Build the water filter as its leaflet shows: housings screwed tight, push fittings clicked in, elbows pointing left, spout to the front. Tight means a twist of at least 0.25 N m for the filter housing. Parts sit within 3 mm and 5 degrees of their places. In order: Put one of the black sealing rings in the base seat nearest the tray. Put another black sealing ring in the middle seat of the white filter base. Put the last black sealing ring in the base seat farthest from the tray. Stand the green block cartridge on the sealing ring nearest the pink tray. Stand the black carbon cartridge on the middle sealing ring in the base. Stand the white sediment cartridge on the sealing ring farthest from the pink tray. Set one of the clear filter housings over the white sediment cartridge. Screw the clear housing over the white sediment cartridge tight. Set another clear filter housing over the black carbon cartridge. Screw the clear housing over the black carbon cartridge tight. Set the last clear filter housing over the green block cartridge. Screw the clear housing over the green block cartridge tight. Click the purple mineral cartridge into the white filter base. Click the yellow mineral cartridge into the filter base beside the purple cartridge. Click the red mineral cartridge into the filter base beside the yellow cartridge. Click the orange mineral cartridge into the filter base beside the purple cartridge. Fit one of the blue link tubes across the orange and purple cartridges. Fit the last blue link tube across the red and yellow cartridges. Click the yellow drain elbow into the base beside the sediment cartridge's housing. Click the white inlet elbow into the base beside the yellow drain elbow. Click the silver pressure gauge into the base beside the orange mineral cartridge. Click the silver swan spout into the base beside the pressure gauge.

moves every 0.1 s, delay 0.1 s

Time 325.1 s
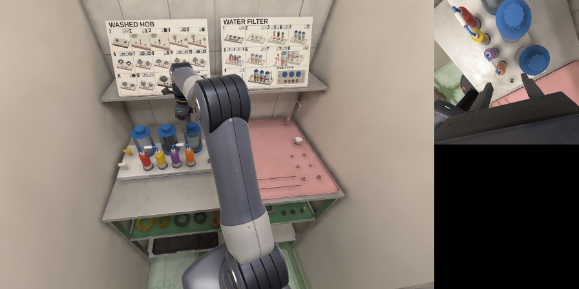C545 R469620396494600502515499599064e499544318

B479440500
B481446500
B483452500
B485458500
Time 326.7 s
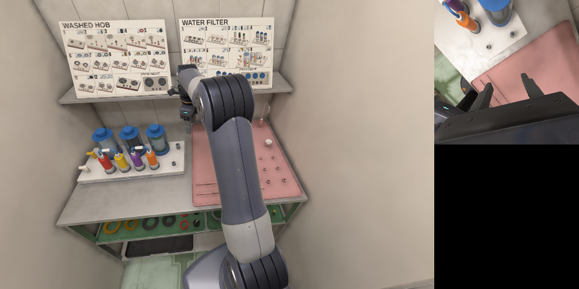C545 R475622397494600502520499598064e505544319

R549517512500510501500
R550517512500510500500
R550517512501510500500
R551517512501510500500
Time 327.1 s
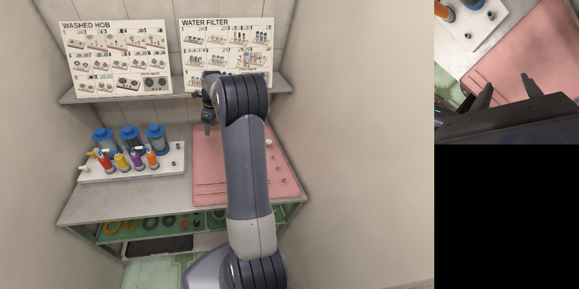C545 R496630403494600503534500594064e513545322

R551517512500510500500
R550517513500510500500
R550517513500510500500
R550517512500510499500
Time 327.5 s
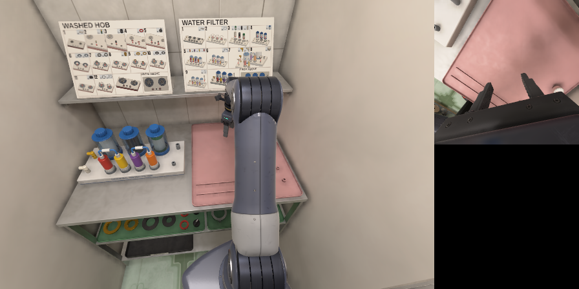C545 R522639409494600504549500587064e524550328

R550517512501510499500
R550518512501510500500
R550518511501510501500
R550518510501510501500
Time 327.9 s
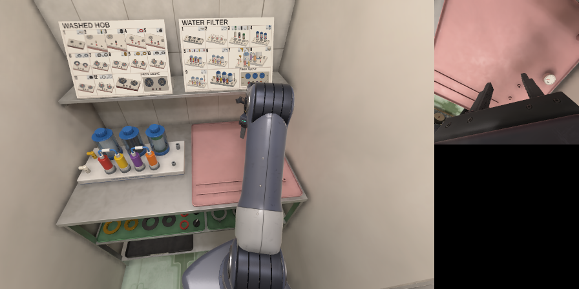C545 R541646414494600505561500579064e531554333

R549518512500510500500
R548519515500510499500
R546519519499510497500
R542519522497509496500
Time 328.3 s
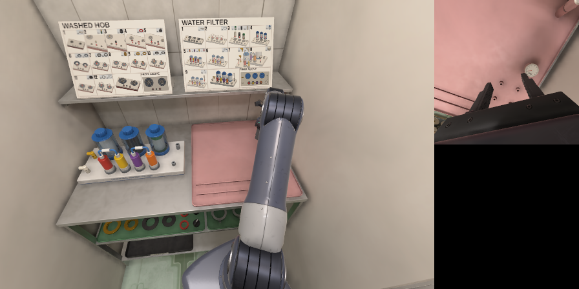C545 R565655421496600505573500568064e544569342

R534520521497507497500
R525521517498505497500
R514517509499503498500
R505513504499501499500
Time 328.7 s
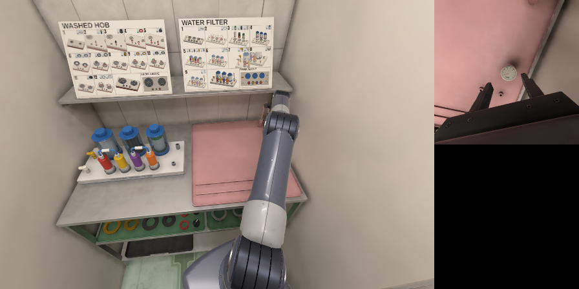C545 R576663428500600501579500562064e549585349

R501506501
hold
hold
hold
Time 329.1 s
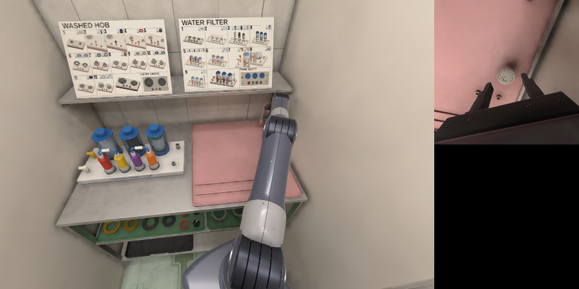C545 R577666429500600500579500562064e550590351

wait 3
R499499498
hold
R499499499
hold
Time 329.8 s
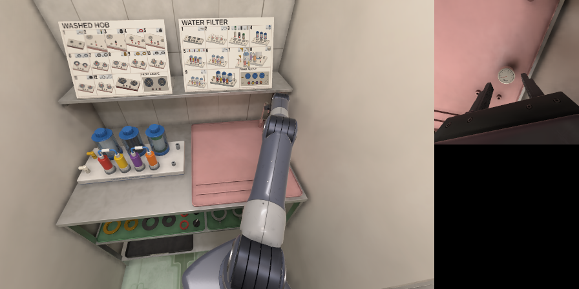C545 R577666429500600500579500562064e550589350

hold
R500507499
R500515499
R500520499
R500520499
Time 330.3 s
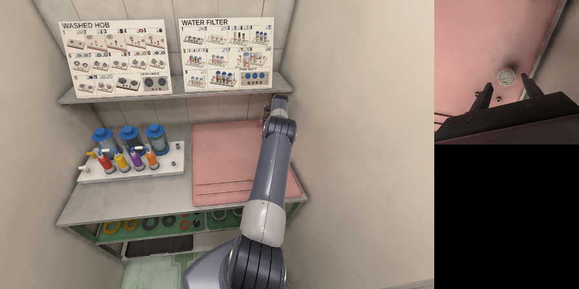C545 R577671429500600500579500562064e550592351

R500516499
R500510499
R500504499
hold
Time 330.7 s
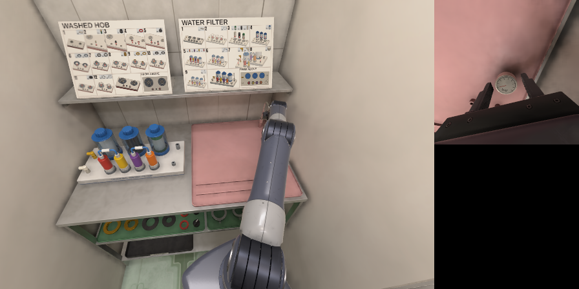C545 R577677429500600500579500562064e551595352

hold
hold
R500499499501500500469
hold
hold
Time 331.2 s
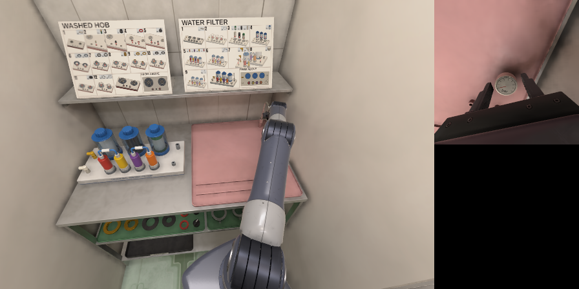C545 R577677429500600501579500562062e551594352

hold
hold
hold
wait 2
R499491499
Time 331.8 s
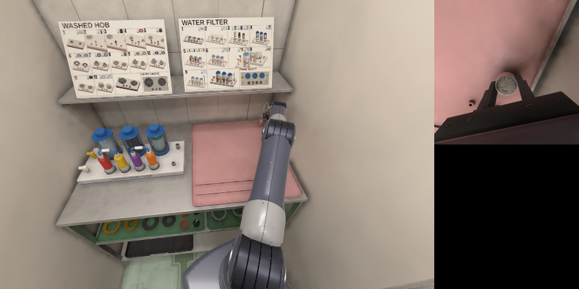C545 R577677429500600501579499562042e551594352

R499484499
R500483499
R500488499
R500493499
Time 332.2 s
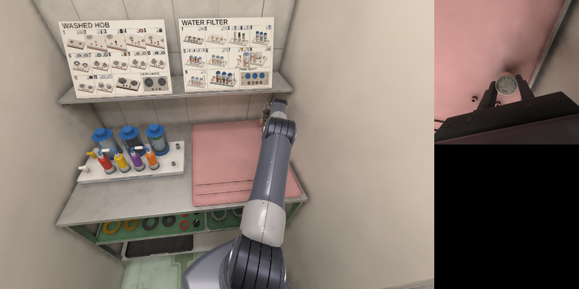C545 R577673429500600501579499562042e550592351

hold
hold
hold
R491496494
R480494489501500500500
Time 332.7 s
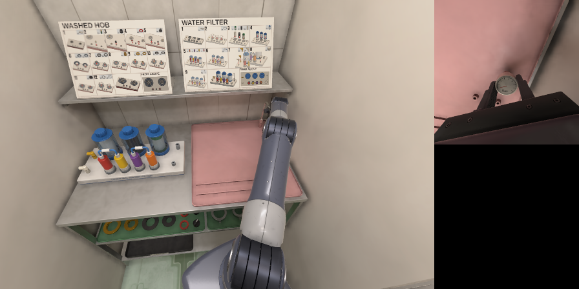C545 R577671429500600501579499562042e550591351

R468492483501500501500
R460491480501500501500
R455490479501500501500
R453490480
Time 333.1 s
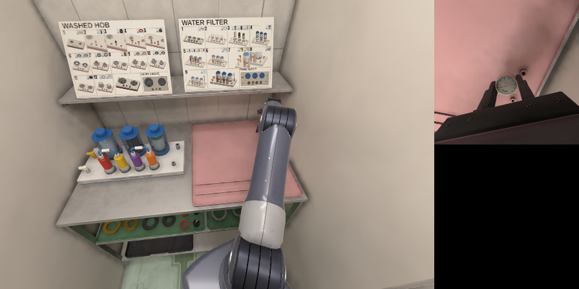C545 R561668422499600503579499561042e541572345

R451491482
R451491483
R452492483
R451492484
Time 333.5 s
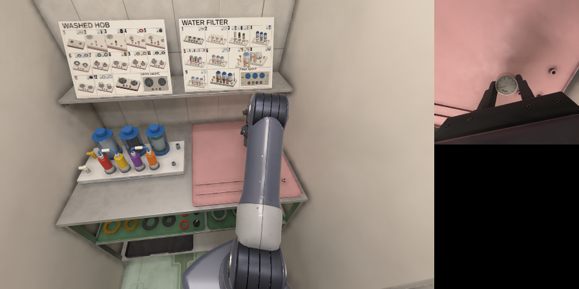C545 R540665415499600503579499561042e530562340

R451492484
R451492484500499500500
R451492484
R451492484499500500500
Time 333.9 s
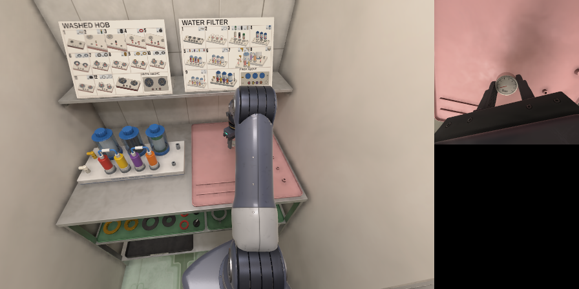C545 R521662409499600503579499562042e522557336

R451492485
R451493485
R451493484500500500500
R452493484
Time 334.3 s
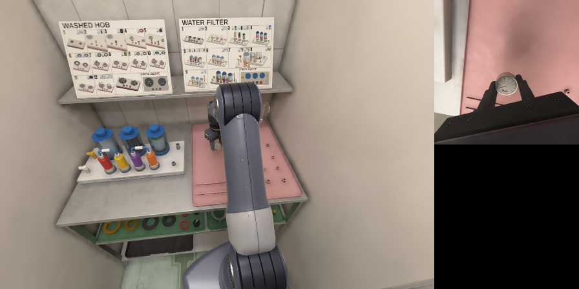C545 R499659402499600502579499562042e511554332

R451493485499499500500
R451493485
R451494484
R452496484500500500500
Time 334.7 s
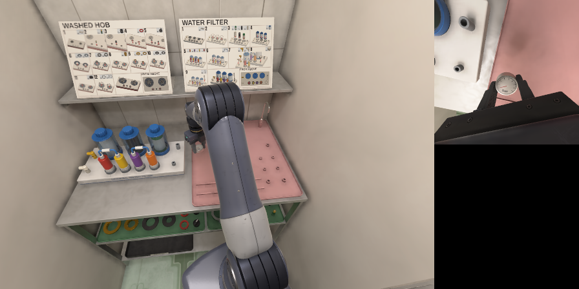C545 R477656396500600502578499562042e501553328

R453500485
R455503486499500500500
R462509488
R471513491500500500500
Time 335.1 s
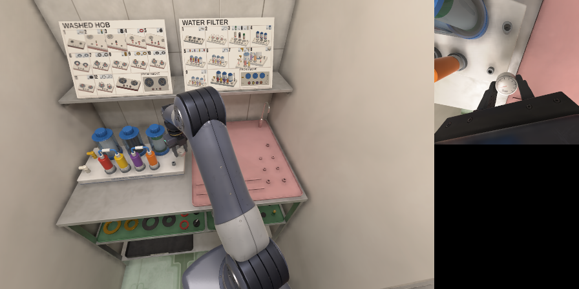C545 R454657389501600501578499562042e489556326

R484513494
R494511497
R500506499
hold
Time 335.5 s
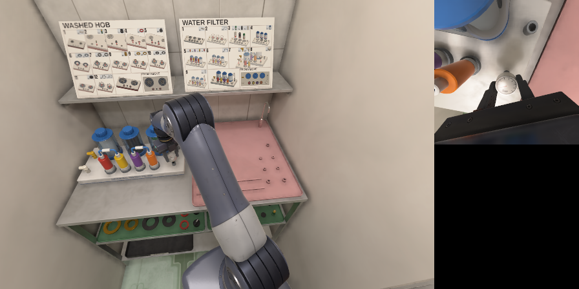C545 R447662387501600501578499562042e485559327

hold
hold
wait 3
R502499500
hold
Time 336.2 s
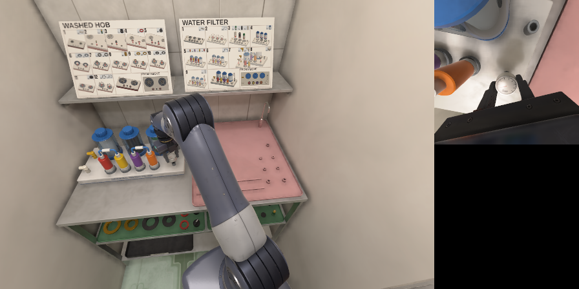C545 R447663387501600501578499562042e486559327

hold
hold
R501503499
R501506499
R501507499
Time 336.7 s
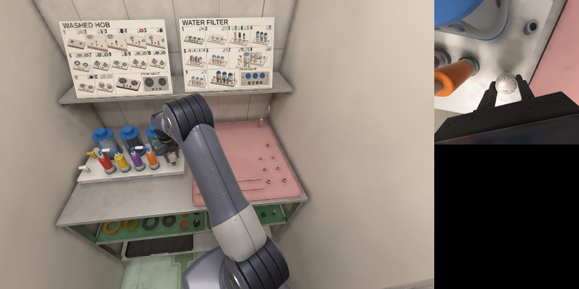C545 R447664387501600501578499562042e485560327

R501505499
R501503499
hold
hold
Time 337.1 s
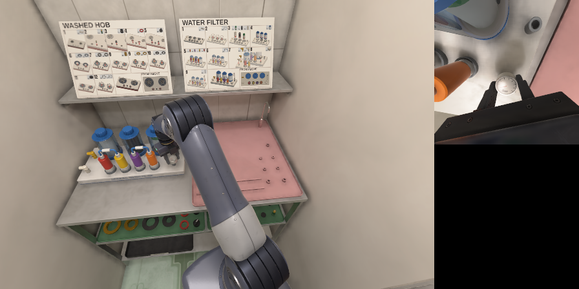C545 R447666387501600501578499562042e485560328

R501503499
R501508500
R501509500
R501506500
R501505500
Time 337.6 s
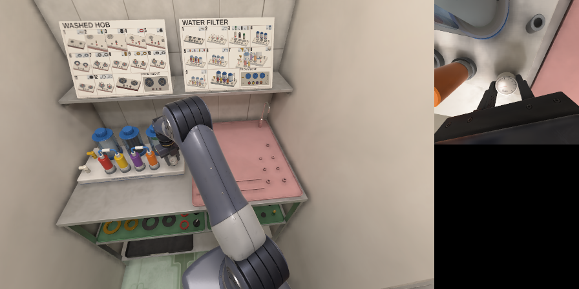C545 R447668387501600501578499562042e484562329

R501504500
R501501500
R501497500
hold
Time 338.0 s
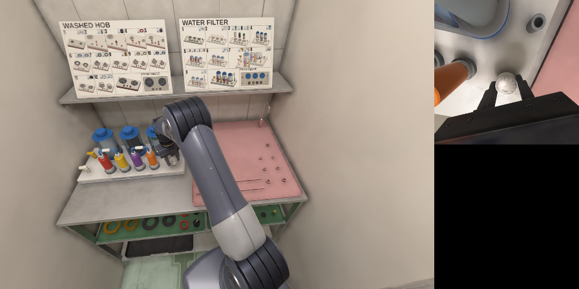C545 R447668387500600501578499562042e484562329

hold
hold
R501497500500500500516
hold
hold
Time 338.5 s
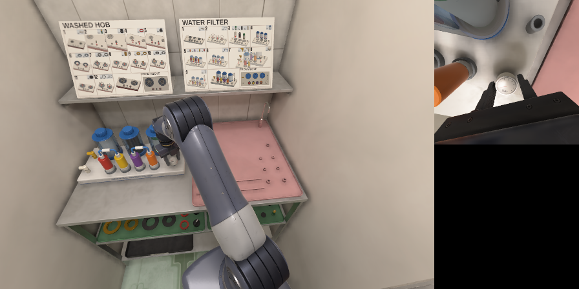C545 R447668387500600501578499562053e485561328

hold
hold
hold
R501491499
R501482499
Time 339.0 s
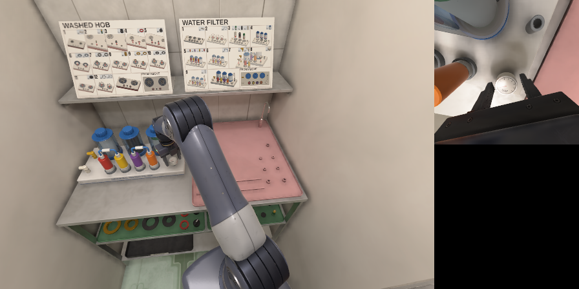C545 R447668387501600501578499562058e485561328

R501473499
R502469500
R508467503501501501500
R516469506503502502500
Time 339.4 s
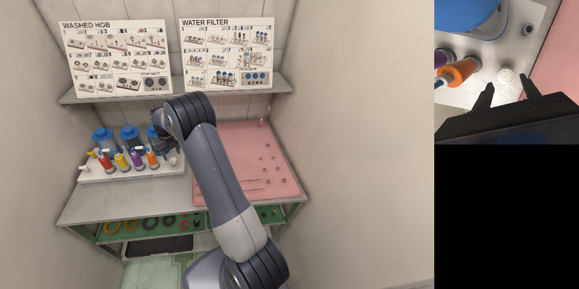C545 R448656387500600501578499562058e487557325

R529476512506504505500
R541483517508505506500
R548488519509506507500
R549490520510507507500
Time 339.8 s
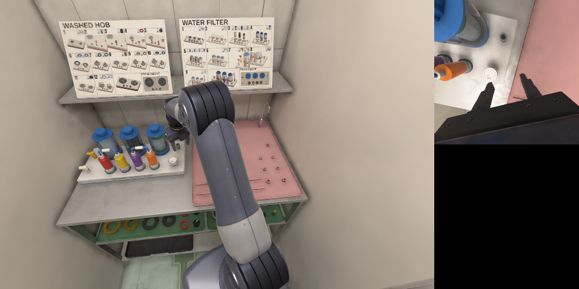C545 R462646394493599511582499557058e496549321

R549491521510507506500
R549492521511506506500
R549493521511506506500
R550493521511507506500
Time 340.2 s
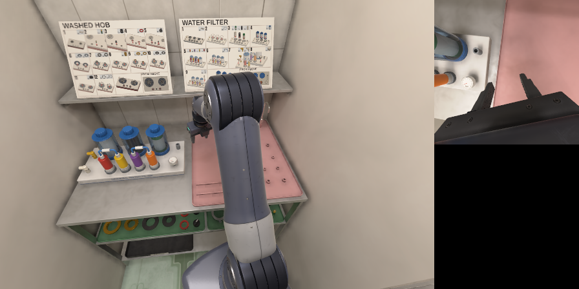C545 R483643403485595528587499549058e509543318

R550493521511507505500
R549493521511507505500
R550493521511507505500
R551493521512506505500
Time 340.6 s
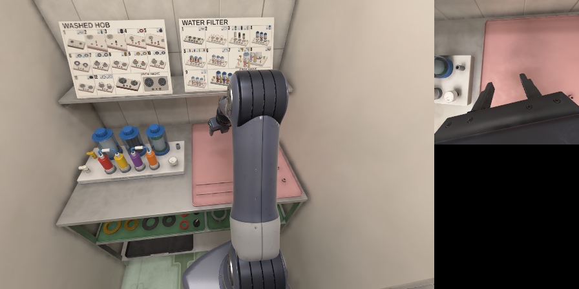C545 R505640412482588544592500539058e519541317

R550494520512506504500
R549494520511507504500
R549493521512507504500
R550493522512507503500
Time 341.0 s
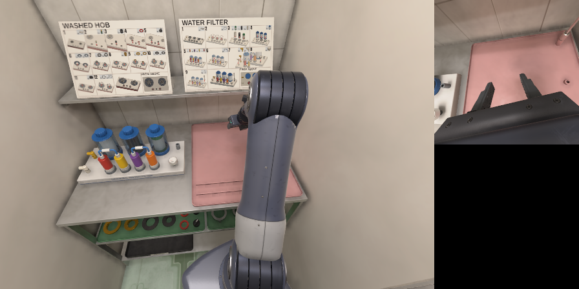C545 R527637422481577561595500530058e528542318

R550493522512506503500
R550493522512506503500
R550494522512507502500
R550493522512507502500
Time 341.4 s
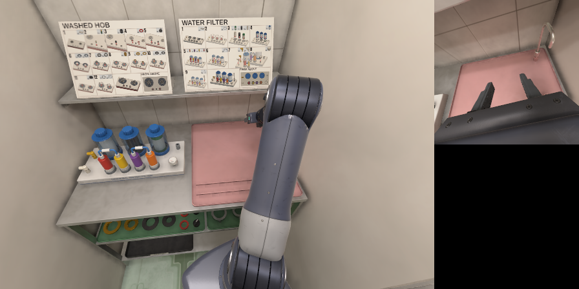C545 R552634432485563577598500519058e540547323

R549494522512506502500
R546496523511505501500
R537499523509504501500
R527501522507503501500
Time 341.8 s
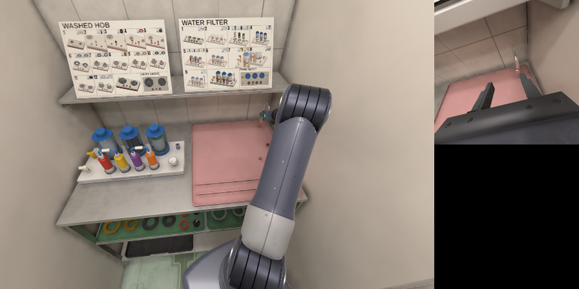C545 R570633441490551585599500512058e548553327

R515503518
R506504513502501500500
R501502507
hold
